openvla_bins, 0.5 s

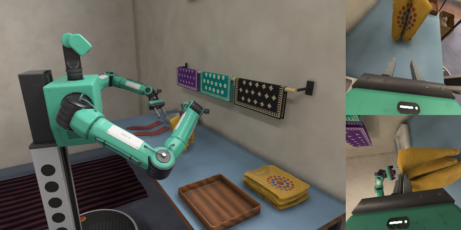R 62 -3 1335, -21 11 97, 21 98 -6, 4. L -74 4 1554, 44 80 -41, -83 19 -52, 41. Base. Camera 637, -3 -95 -31

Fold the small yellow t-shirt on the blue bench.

150 181 102 105 133 116 3 128 128 128 128 128 128 95 128 128 128
